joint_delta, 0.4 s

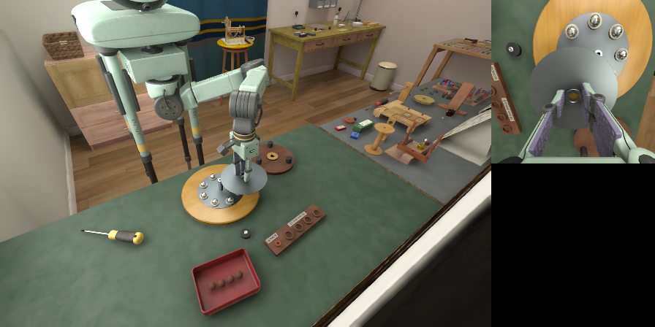R joints -70 105 76 113 71 96 47, 650 81 105, 0 1 -100, -100 4 0, 28. Torso joints 600. Base. Camera 1083 -218 619, -61 43 -67, 56 83 2

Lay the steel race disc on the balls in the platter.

R519513482588468477391472 B500500500
